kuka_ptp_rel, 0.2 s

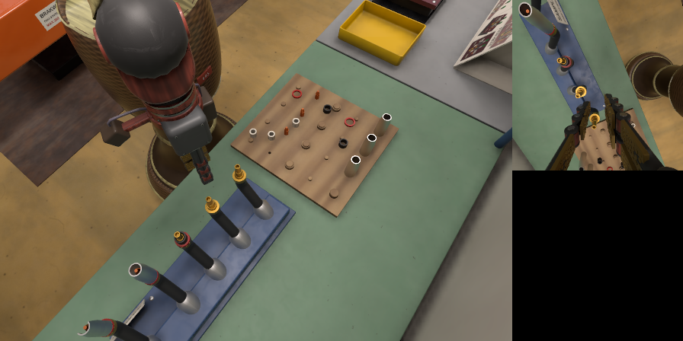R joints 33 7 32 95 -1 46 -97, 478 -287 218, 0 -1 -100, -90 43 0, 27. Torso joints 266. Camera 719 -423 711, -29 33 -90, 82 58 -5

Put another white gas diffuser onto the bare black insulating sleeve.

PTP_REL {A1 -4.24, A2 -3.95, A3 1.84, A4 5.16, A5 0.05, A6 -2.97, A7 4.48}
GRIP(25.7)
